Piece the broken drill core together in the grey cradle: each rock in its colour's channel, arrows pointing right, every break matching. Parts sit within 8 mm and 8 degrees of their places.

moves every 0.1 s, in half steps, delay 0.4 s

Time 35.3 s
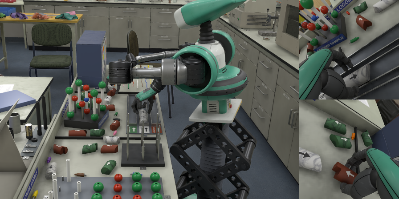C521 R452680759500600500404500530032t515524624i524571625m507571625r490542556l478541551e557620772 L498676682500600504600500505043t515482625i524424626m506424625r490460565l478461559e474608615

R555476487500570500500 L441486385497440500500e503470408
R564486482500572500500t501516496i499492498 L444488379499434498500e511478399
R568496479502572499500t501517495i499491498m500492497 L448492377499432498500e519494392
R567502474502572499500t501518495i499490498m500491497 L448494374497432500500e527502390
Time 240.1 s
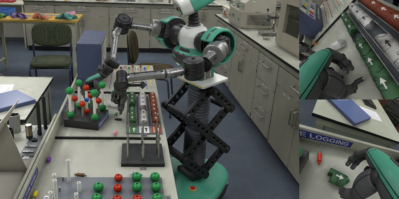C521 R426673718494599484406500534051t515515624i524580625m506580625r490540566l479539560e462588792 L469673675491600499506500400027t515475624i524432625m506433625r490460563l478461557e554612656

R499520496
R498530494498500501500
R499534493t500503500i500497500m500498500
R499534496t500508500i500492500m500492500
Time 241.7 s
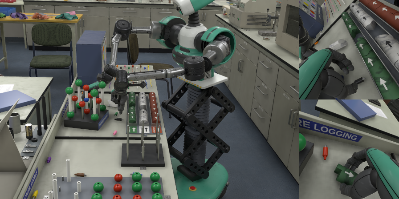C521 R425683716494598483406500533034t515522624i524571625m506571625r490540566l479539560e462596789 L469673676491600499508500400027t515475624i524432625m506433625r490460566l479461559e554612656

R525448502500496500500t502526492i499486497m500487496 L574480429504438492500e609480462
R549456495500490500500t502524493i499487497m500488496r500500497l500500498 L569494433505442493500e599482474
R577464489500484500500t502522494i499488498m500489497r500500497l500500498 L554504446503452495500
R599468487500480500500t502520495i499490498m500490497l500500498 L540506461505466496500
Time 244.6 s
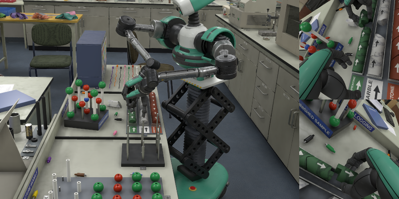C521 R481673710498600498400498495030t515525624i524570625m506570625r490543556l478542551e468588777 L491665653500600500567500426061t515491624i524415625m506415625r490460566l479461559e587606644

R500508503479502500500
R500512506475500498500
R501514507479500497500
R501514507486500499500
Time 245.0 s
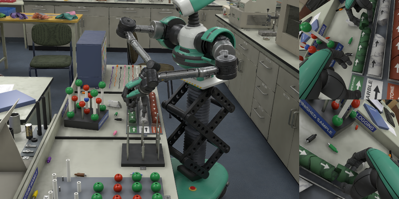C521 R481675708498600498400498495030t515525624i524570625m506570625r490543556l478542551e468590775 L491665654500600500567500426061t515491624i524415625m506415625r490460566l479461559e587606644

R501514504
R500512503
R501506502
R500504503
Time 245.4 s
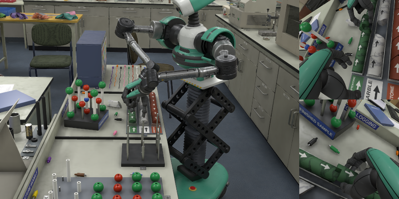C521 R481677708499599483400499496030t515525624i524570625m506570625r490543556l478542551e466591780 L491665654500600500567500426061t515491624i524415625m506415625r490460566l479461559e587606644

hold
hold
Rt502523493i499488497m500489496
Rt500508498i500496499m500496499
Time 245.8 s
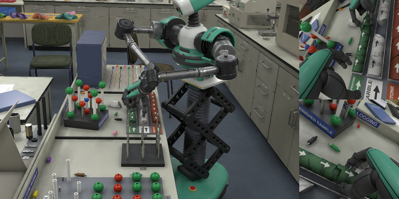C521 R481679709499598480400498496030t515525624i524570625m506570625r490543556l478542551e465593780 L491665654500600500567500426061t515491624i524415625m506415625r490460566l479461559e587606644

Rt500499500i500501500m500501500
Rt500499500i500502500
Rt500499500i500502500m500502500
Rt500499500i500503500m500503501
Rt500496500i500504500m500506501r500499501l500499501
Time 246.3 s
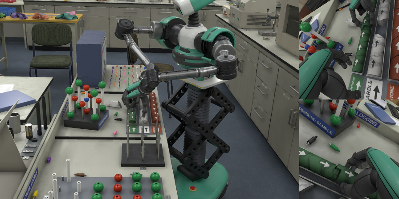C521 R481679709499598481400498496031t515524624i524570625m506570625r490543556l478542551e465593780 L491665654500600500567500426061t515491624i524415625m506415625r490460566l479461559e587606644

Ri500502500m500507501r500500503l500500503
Rt500497500i500501500r500499504l500498505
Rm500501500r500498507l500499503
Rm500499500l501498505
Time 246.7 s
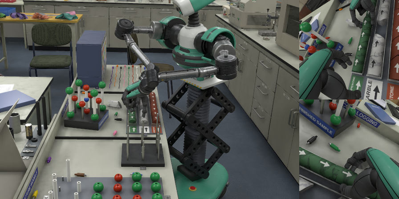C521 R481680709499598481400498496035t515521624i524572625m506570624r490543556l478542551e465593780 L491665654500600500567500426061t515491624i524415625m506415625r490460566l479461559e587606644

Rr500499504
Rm500499500r500500502l501499503
Rr500500502l500500502
hold
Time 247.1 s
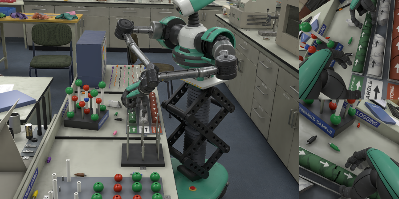C521 R481680709499598481400498496043t515518624i524575625m506577625r490541561l478540555e465593780 L491665654500600500567500426061t515491624i524415625m506415625r490460566l479461559e587606644

R501498502 L500500503500498500500
R501488502 L493498514500486500500
R501474504t500497500i500504500m500503500 L485496526500474500500
R501458510t500492500i500509500m500509500 L478494539500464500500
R497450515t500486500i500514500m500514500 L475496548498458501500
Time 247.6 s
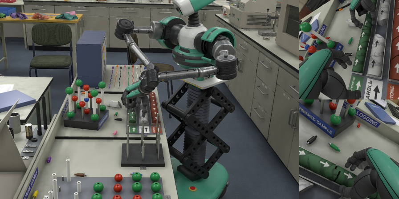C521 R481680709499598481400498496043t515518624i524575625m506576625r490540566l479539560e465593780 L491665654500600500567500426061t515491624i524415625m506415625r490460566l479461559e587606644

R488452529502500499500 L475496548498456501500
R474454546504500499500 L475496545500458500500e494480500
R459450566506500500500 L477498541500460500500
R449444582508500501500 L478498539500462500500
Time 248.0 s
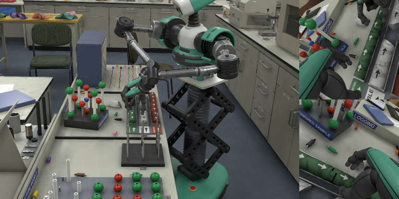C521 R481674710499598480400498496053t515513624i524581625m506581625r490540566l479539560e465590782 L488665660500600500580500440061t515491624i524415625m506415625r490460566l479461559e588605644

R444440592508500501500 L481500540500464500500
R446438594510500499500 L480498541500464500500
R446438594510500499500 L480498541500464500500
R444438592510500499500 L478498539500462500500
